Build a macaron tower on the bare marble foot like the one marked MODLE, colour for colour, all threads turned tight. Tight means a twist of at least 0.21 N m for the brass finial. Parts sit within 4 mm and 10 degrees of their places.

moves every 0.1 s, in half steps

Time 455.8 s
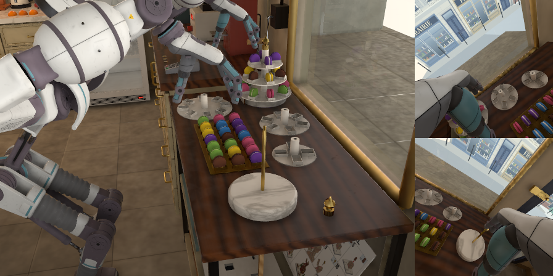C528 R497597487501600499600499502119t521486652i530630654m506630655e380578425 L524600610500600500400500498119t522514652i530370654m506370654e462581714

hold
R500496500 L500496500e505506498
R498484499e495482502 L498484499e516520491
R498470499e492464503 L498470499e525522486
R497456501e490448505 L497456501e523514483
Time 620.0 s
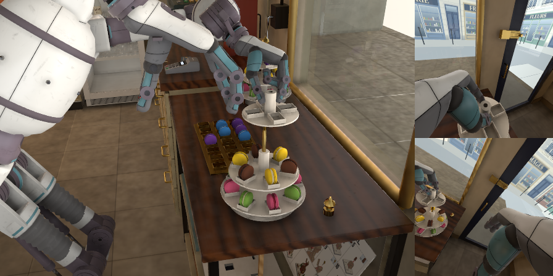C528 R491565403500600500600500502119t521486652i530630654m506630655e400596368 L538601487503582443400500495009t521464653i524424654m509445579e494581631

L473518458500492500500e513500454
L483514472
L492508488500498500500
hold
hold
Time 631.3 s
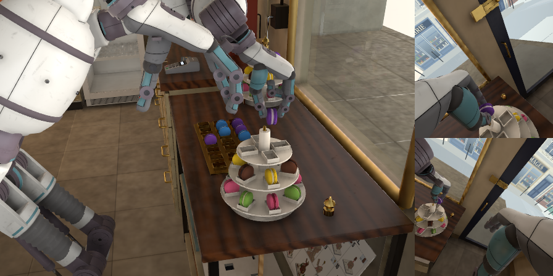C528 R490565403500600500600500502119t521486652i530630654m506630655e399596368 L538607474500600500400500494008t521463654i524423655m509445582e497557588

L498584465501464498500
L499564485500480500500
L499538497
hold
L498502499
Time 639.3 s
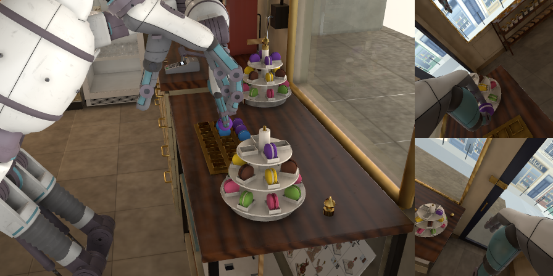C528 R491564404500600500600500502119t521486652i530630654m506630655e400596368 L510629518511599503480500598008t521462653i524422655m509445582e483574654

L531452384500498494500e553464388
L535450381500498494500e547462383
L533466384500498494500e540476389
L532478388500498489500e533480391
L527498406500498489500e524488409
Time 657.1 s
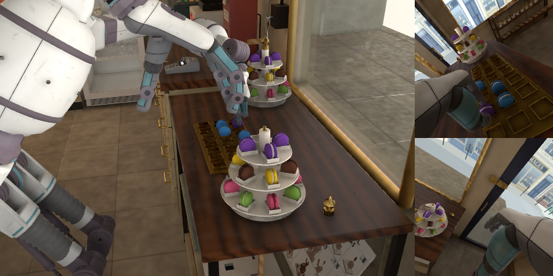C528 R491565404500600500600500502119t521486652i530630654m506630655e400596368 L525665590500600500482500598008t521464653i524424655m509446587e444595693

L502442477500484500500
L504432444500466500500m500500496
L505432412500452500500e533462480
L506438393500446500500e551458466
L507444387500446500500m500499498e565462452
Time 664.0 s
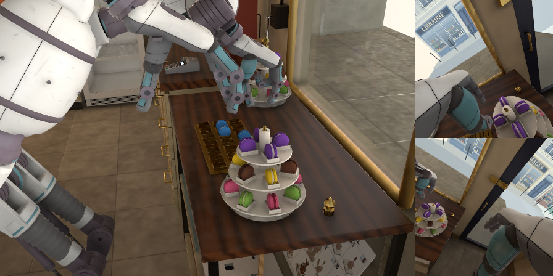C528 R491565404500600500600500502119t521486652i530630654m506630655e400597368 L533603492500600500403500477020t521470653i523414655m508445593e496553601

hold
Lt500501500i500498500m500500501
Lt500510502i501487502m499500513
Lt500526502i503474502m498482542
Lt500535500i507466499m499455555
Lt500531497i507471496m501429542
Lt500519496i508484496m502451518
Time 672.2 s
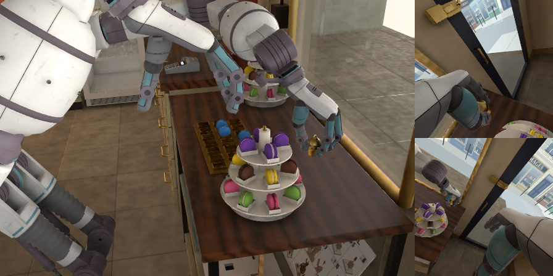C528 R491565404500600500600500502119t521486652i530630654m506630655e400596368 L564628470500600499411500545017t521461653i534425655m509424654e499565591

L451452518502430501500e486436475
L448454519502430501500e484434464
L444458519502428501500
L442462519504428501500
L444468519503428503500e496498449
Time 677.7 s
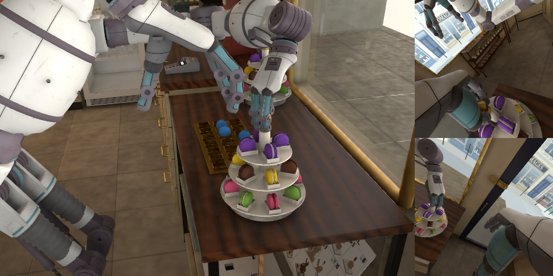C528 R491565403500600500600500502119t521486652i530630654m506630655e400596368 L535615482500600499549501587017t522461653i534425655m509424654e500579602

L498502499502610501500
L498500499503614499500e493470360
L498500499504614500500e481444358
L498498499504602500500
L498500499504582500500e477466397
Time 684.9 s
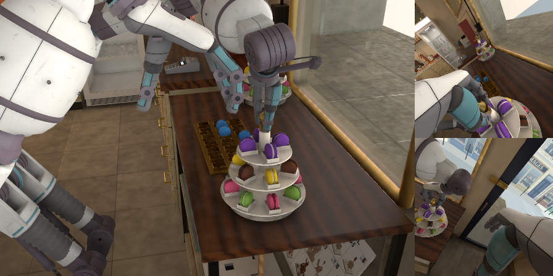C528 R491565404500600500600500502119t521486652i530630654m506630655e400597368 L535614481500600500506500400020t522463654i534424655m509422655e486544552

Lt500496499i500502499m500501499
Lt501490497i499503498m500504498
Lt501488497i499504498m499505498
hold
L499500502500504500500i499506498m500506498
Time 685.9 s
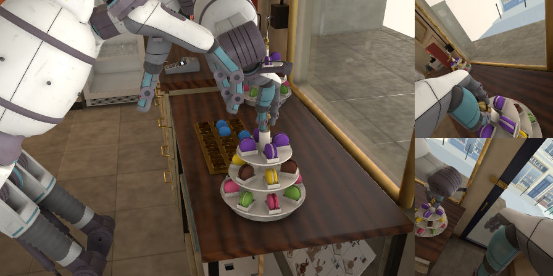C528 R491565403500600500600500502119t521486652i530630654m506630655e400597368 L534614481500600500450500414017t522462653i534425654m509423654e490545563

L499500502500616500500t501485496
L499502502500616500500e524518623
L499502502497616501500
L499500504497616501500e518538633
L500500504497616501500
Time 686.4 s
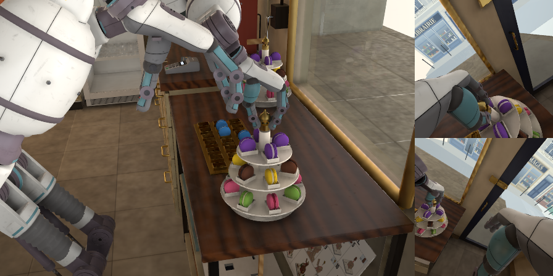C528 R491565403500600500600500502119t521486652i530630654m506630655e400597368 L534614481500600501400500497017t522461653i534425655m509423654e495550592

L501502503497610501500e506542614
L501500503497604501500
L501500503497596501500
L501500503497590503500e503552561
L502500501499584504500
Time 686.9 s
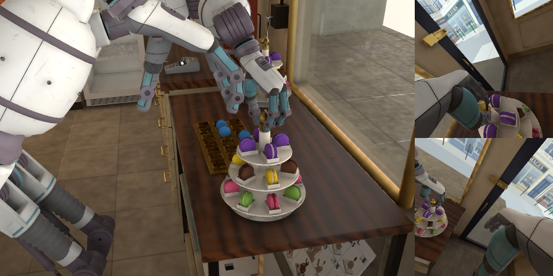C528 R491565404500600500600500502119t521486652i530630654m506630655e400597368 L534615482501600501432500574017t522461653i534425655m509423654e496561613

L502500501499582502500
L502500501497580501500
L502500501497580503500e508550490
Re498498499 L502500501499580504500e508540473
L503500499501580503500
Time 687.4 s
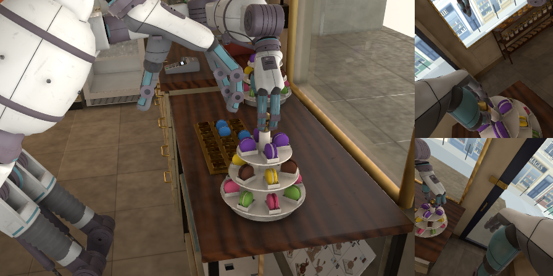C528 R491565404500600500600500502119t521486652i530630654m506630655e400597368 L534615482501600500496500600017t523461653i534424655m509423654e498573614

L501500498501582503500
L501498498501590503500e512534419
L503498499501598503500
L501498498502604501500
L501500498502608501500t500487496i498509497m499508497e499482367
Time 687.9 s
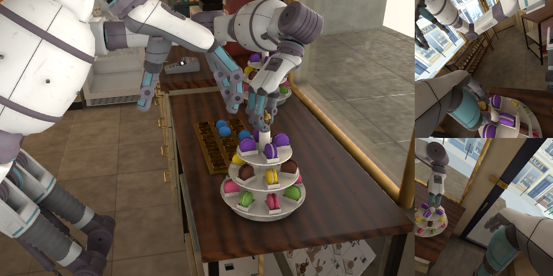C528 R491565404500600500600500502119t521486652i530630654m506630655e400596368 L535615482501600499563500577017t523460653i534424655m509422654e501583593

L501500498504612501500e485438364
L501498496504610501500e476432360
L501498496504596500500
L499500497504576500500e476464405
L499500497504562500500e473434424
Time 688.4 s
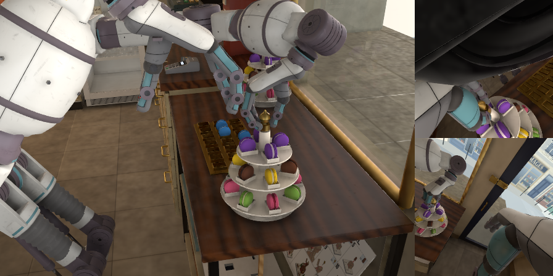C528 R491565403500600500600500502119t521486652i530630654m506630655e400597368 L535615482500600499600500497016t523461653i534425654m508423654e497572564

Re498498499 L499500497503558499500e464402431
L499498497503558499500e453394427
L501498498503558499500e446402424
L501500498503558499500e444420427
L501498498501560498500e453438437
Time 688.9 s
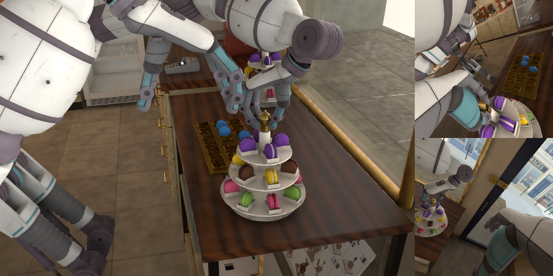C528 R491565403500600500600500502119t521486652i530630654m506630655e400596368 L535615481499600500586500449016t522461653i534425654m508424654e486549547

L500498500501558498500e464454459
L500500500501552498500
L498500499501534498500e494488498
L499500502501516498500
L500500500t499485496i498507498m500505498
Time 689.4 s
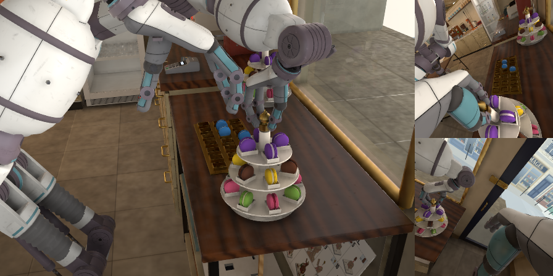C528 R491565404500600500600500502119t521486652i530630654m506630655e400596368 L535615481500600499566500425016t522461653i534425654m508424654e482543543

hold
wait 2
Lt500488496i499506498
L500500500500498500500t500495499i500503499m500502499
Lt500501500i500499500m500499500
L500500500500496500500
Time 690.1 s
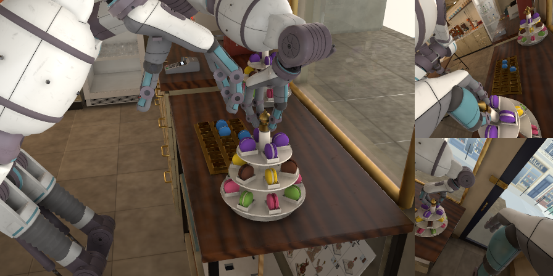C528 R491565404500600500600500502119t521486652i530630654m506630655e400596368 L535615481500600500567500425019t522463653i534424655m508422654e482543542

L503500499500482500500m500499500e496500494
L503500499500462500500t500501500i500499500m500499500
L503500499500434500500t500502500i500498500m500498500e525532524
L499502502499412502500t500505500i499493500m500494500e546548565
L501502503499400502500i499493499m500495500e554554593
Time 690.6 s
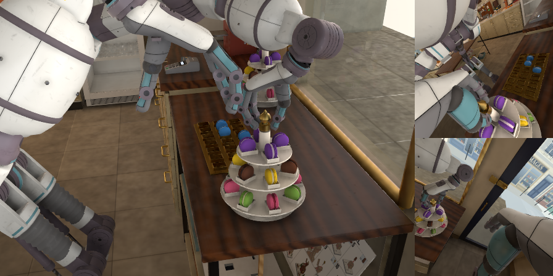C528 R491565403500600500600500502119t521486652i530630654m506630655e400597368 L535615481501600501594500467028t522466653i534418655m508417654e486549547

L502500505499396502500t500503500e557552616
L500498504497394501500i500499500e558558635
L499496504497392501500m501500500e548554651
L499498502496388500500
L499498502496386500500i500501500
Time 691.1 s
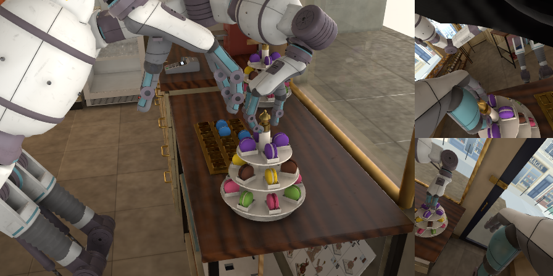C528 R491565404500600500600500502119t521486652i530630654m506630655e400597368 L535615481500600502582499558032t522468653i533415654m509416654e497560579

L499496502496386499500e495456643
L497496503496388499500
L495496502496392499500e468410601
L496496500494400498500e457390567
L498498499496408499500
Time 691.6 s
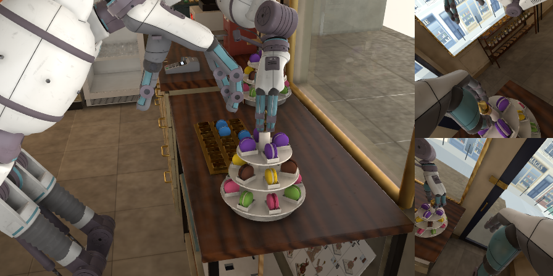C528 R491564404500600500600500502119t521486652i530630654m506630655e400597368 L535615482499600502502498600032t521468653i533416654m509416654e492541605

L498504499496416499500e435364490
L498500499497426497500
L497500501500432496500
L499498502501436496500e412376411
L499498502501444498500e419402409
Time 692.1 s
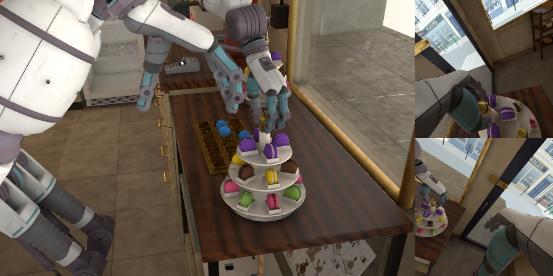C528 R490565403500600500600500502119t521486652i530630654m506630655e400596368 L534615481499600500444499583032t521468653i533416654m509416654e474509594

L502500501501452498500e426424412
L501500503501456496500e428434408
L501500503501458496500e444456427
L499500502501456498500e468478456
L500502500501448498500e486494469
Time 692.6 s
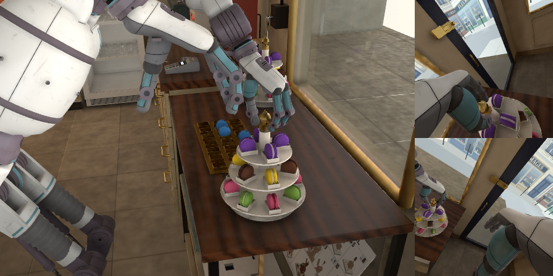C528 R490565403500600500600500502119t521486652i530630654m506630655e400596368 L534615482499600500416499555032t521468653i533416654m509416654e460496577

L500500500501438498500e491496469
L501500498501434498500e496504464
L501500498501424498500e511518466
L498502495503408499500e534542466
L498502495502394501500e556566466
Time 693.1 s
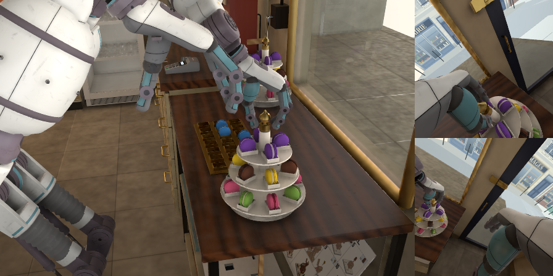C528 R490565403500600500600500502119t521486652i530630654m506630655e400596368 L534615481500600500400500499032t521468653i533416654m509416654e462499569

L499502497502390501500e571588465
L501502498502390501500e579608461
L501502498502388501500e582628458
L499504497502384501500e581650456
L497504497504384501500e574666457
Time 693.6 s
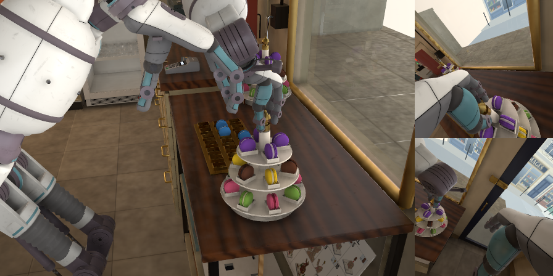C528 R491565404500600500600500502119t521486652i530630654m506630655e400596368 L535614481501600499454499411032t521468653i533416654m509416654e481527561

L498504499503394503500e548636452
L501504503503418503500e512568451
L499502502501446503500e493516457
L496498499502474501500
hold
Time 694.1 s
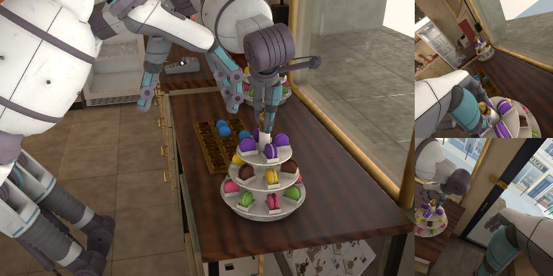C528 R490565403500600500600500502119t521486652i530630654m506630655e400596368 L535614481500600500506500400032t522468653i533416654m509416654e486543552

hold
hold
hold
hold
Lt500497500i500502500m500502500
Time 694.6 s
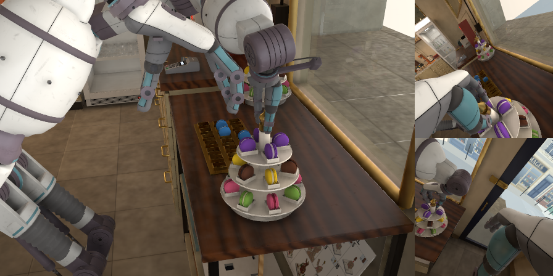C528 R491565404500600500600500502119t521486652i530630654m506630655e400597368 L535615481500600501505501400031t522468653i533416654m509416654e486544551

Lt500495500i500504500m500505500
Li500504500
Lt500496500i500504500m500505500
Lt500496500i500504500m500505500
Lt500501500i500504500m499500500
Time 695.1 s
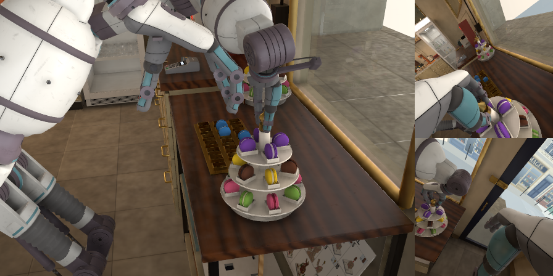C528 R491565404500600500600500502119t521486652i530630654m506630655e400597368 L535615481500600501505501400021t522463654i533422655m509422655e486544551

Li500505500m500499500
Lt500498499i500501500m500502499
Lt500492498i500502499m500505499
Lt501489497i499503498m500506498
L500500500500506500500t501488497i499504498m500506498
L500500500499524502500e510508523
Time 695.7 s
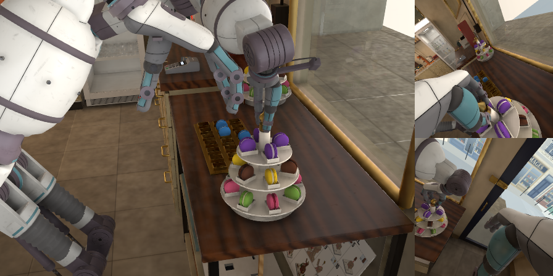C528 R491565403500600500600500502119t521486652i530630654m506630655e400597368 L535615481500600501502501400018t522462653i533424654m509422655e486544552

L500500500499550502500e523520547
L499502502500582500500i499505499m499506498e531520572
L499502502498604499500t500488497m499507497
L499500502498614499500t500486496i499506498e527504602
L499500502500616500500t500485496m500507497
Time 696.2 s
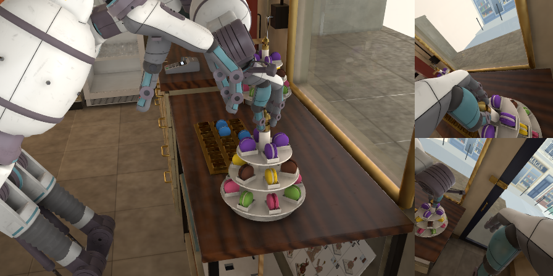C528 R490565403500600500600500502119t521486652i530630654m506630655e400597368 L534615481500600501430500428017t522461653i533425654m508423654e492546569

L499502502500616500500e522516622
L499502504497616501500e521530630
L500500504497616501500
L500500504497614501500
L501502503497610501500e505544611
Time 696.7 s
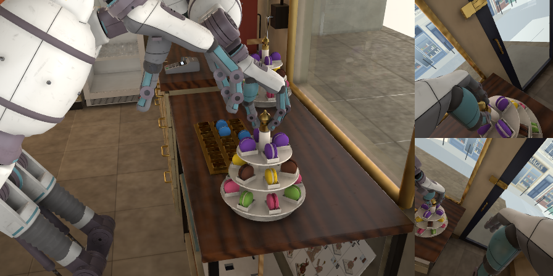C528 R491565404500600500600500502119t521486652i530630654m506630655e400597368 L534615481500600501402500520017t523461653i533424654m509423654e496553598

L503500503497602501500
L503500503497594501500e501548575
L504500501497588503500
L504500501497584503500t498486496i499506499
L504500501497582503500e506554519
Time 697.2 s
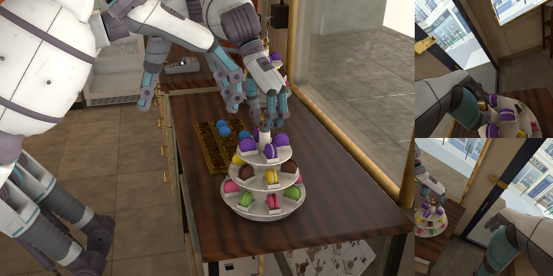C528 R491565404500600500600500502119t521486652i530630654m506630655e400597368 L534615482500600501440499580017t523461653i533424654m509423654e497565615

L504500501497580501500
L504500500499580502500e508546484
L504500500499580502500e510542468
L504500500499580502500
L504500500499582502500
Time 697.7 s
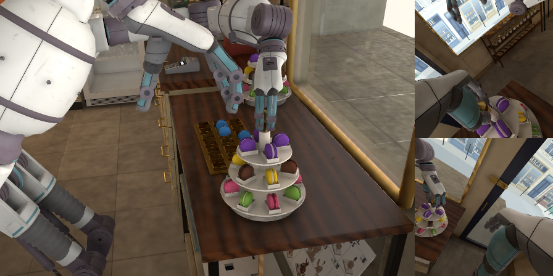C528 R491565404500600500600500502119t521486652i530630654m506630655e400597368 L534615482501600500513500599017t522461653i533424654m509423654e499577611

L505500498501590503500e512536412
L503500497501598503500
L503498497501606503500e503504373
L503500497504610501500e494472363
L502500494504612501500e482434361
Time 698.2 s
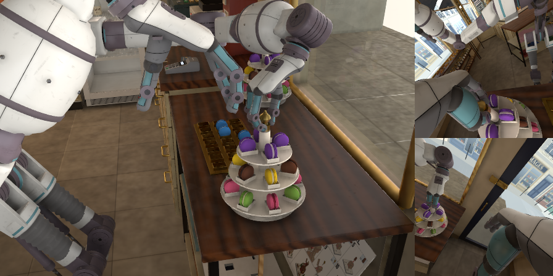C528 R491565404500600500600500502119t521486652i530630654m506630655e400596368 L535615482500600499585500553017t522460653i534424655m509422654e500581586

L502498494503608499500t497487496e477434363
Re498500499 L501498496503592499500
L500500496504572500500e475458409
L500500496504560500500e470428427
Re502500501 L500498496503556499500e461396428
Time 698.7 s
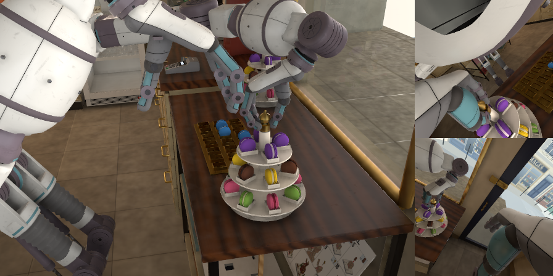C528 R491565404500600500600500502119t521486652i530630654m506630655e400596368 L535615482499600499599500485017t521460653i534424655m509422654e495567561

L500500496503558499500e450394423
Re496498499 L500500496503560499500e443404419
L499500497503560499500e446424428
L499500497501558498500e456442442
L501500498501556498500
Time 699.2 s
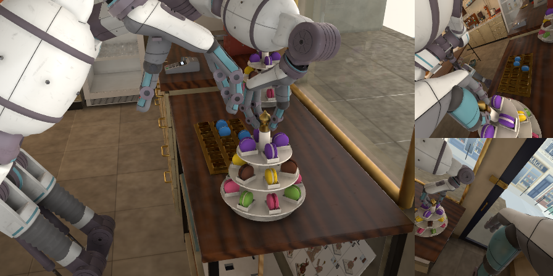C528 R491565403500600500600500502119t521486652i530630654m506630655e400596368 L535615481500600500582500443017t521460653i533424654m509423654e484546544

L498500499501550498500
L498500499501532498500
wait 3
Lt499493498i500503499m500504499
Lt500499500i500501500m500501500
L498500499500498500500t500501500i500499500m500499500
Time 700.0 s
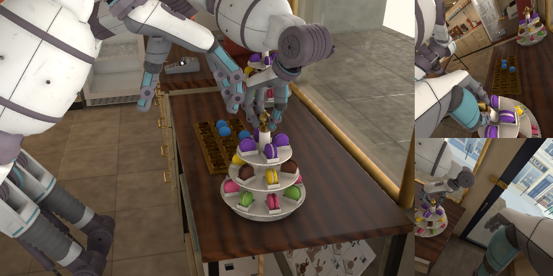C528 R491565404500600500600500502119t521486652i530630654m506630655e400596368 L535615481500600500566500425018t521462653i534425654m509422654e482543542

L500500500500496500500
L501500498500480500500t500500499i500499500m500499500e501506496
L503500499500460500500t500501500i500498500m500498500
L503500499500434500500t500504500i499494500m500494500e527536525
L500502500499414502500t500505500i499493500m500494500e545552562
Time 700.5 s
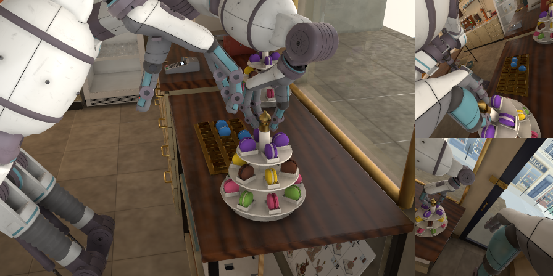C528 R490565403500600500600500502119t521486652i530630654m506630655e400596368 L535615481501600500583499445024t521464653i534420655m509419654e484547544

L501502503499402502500i499494499m500497500e553554591
L502500505497396501500i500498500e558552618
L500498504497394501500e555556636
L499498504497390501500i501501500e548556651
L501494503497388501500
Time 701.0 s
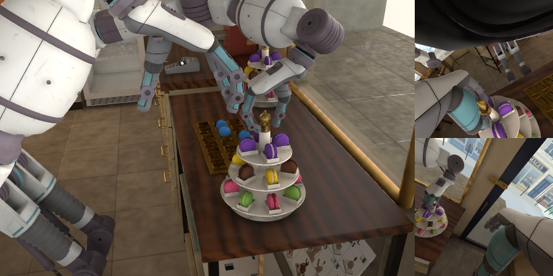C528 R491564403500600500600500502119t521486652i530630654m506630655e400597368 L535615481501600502595499531032t521468653i533415655m509416654e496559572

L499500504496386500500
L499492502496386499500e497458644
L497498503496386499500e481432628
L497496501494392498500e469408599
L496502500494400500500
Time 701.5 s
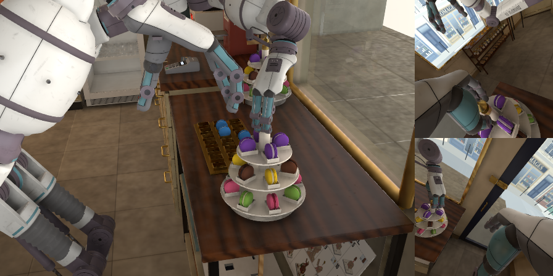C528 R491565404500600500600500502119t521486652i530630654m506630655e400597368 L535615482500600502527498596032t521468653i534416654m509416654e495548603

L498498499496408499500e447376531
L498500499498416499500
L498498499499424497500e423350456
L497502501499430497500
L499498502500436496500
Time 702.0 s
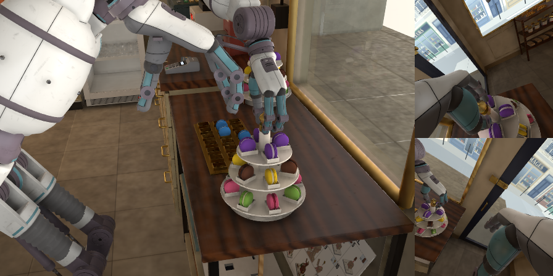C528 R491565404500600500600500502119t521486652i530630654m506630655e400596368 L534615481498600500457499590032t521468653i534416654m509416654e479516598

L501498503500446496500e414394405
L501498503501456496500
L501502503501460498500e434442415
L501500503501460498500e445458430
L499500502501460498500e471480459
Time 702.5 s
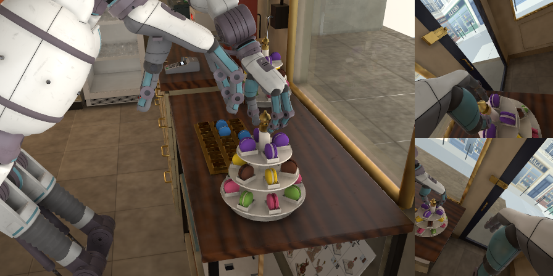C528 R491565404500600500600500502119t521486652i530630654m506630655e400596368 L534615481499600499424500565032t521468653i534416654m509416654e461497578

L499500502503456499500e485490473
L500500500503444499500e492498471
L501500498501436498500e494502466
L501500496501428498500e504512467
L500500496501414498500e524530466
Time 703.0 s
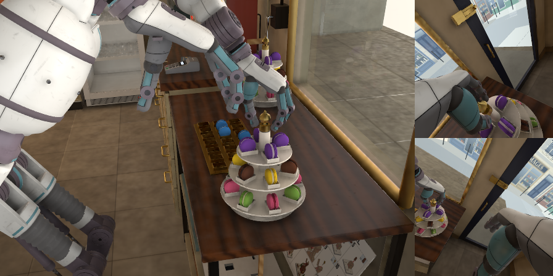C528 R491565404500600500600500502119t521486652i530630654m506630655e400596368 L534615482500600500402500521032t521468653i534416654m509416654e460497571

L499502497500398500500e547556466
L501502498500392500500e566580467
L501504498502390501500e578602463
L500502496504388501500e584624459
L500502496504386501500e583642457
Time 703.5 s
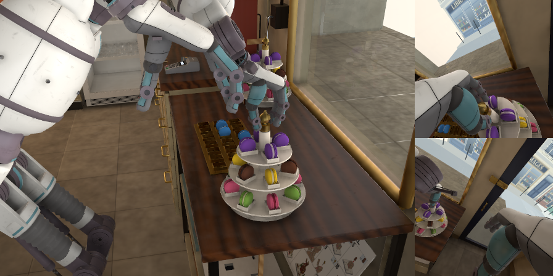C528 R491565404500600500600500502119t521486652i530630654m506630655e400596368 L535615481501600499424500435032t521468653i534416654m509416654e476517564

L497504497501384503500e578658457
L498504499501386503500e562656455
L499504502503406503500e529604453
L499504502503434503500e498538454
L498498499502464501500
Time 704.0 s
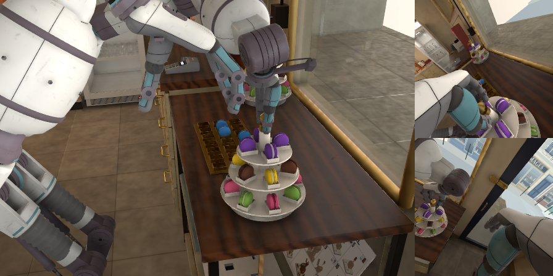C528 R491565404500600500600500502119t521486652i530630654m506630655e400596368 L535615481500600500500500400032t521468653i534416654m509416654e487544553

hold
hold
hold
L502502501499500502500
L500502500t501498500i500502500m500503500
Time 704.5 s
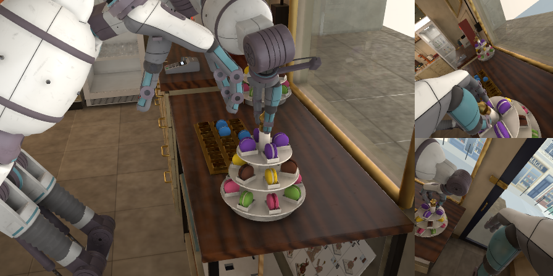C528 R491565404500600500600500502119t521486652i530630654m506630655e400596368 L535615481500600500506500400032t521468653i534416654m509416654e486545552

Lt501496500i500504500m500504500
Lm500504500
Li500504500m500505500
Lt500498500i500504500m500504500
Lt500498500i500504500m500505500
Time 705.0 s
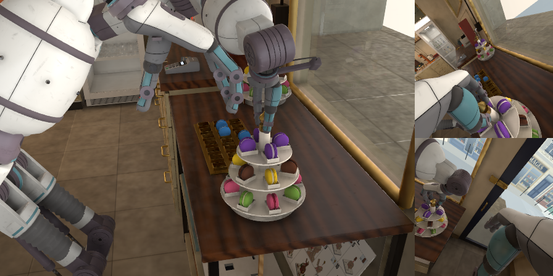C528 R491565404500600500600500502119t521486652i530630654m506630655e400596368 L535615481500600500506500400022t522464653i534421654m509422654e487545552

Lt500497500i500504500m500499500
Lt500502500i500501500
Lt500496499i499501499m500503498
Lt501491498i499503499m500506498
L500500500500510500500t500494499i499502499m500505499
L500500500500528500500t501494499i499503499e510504519
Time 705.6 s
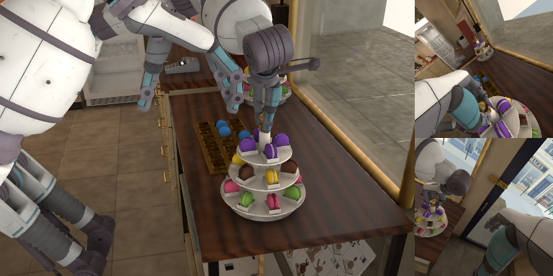C528 R491565403500600500600500502119t521486652i530630654m506630655e400596368 L535615481500600500501500400019t522462653i533423654m509423654e487544552

L499500502500554500500t501493498i499504499m500505498e520510544
L499502502500584500500t500492498e531520572
L499502502500606500500t499491498i500505499m500506498
L499500502499614502500t499489497e527506604
L499500502498616499500t500488497i499506499m500506498
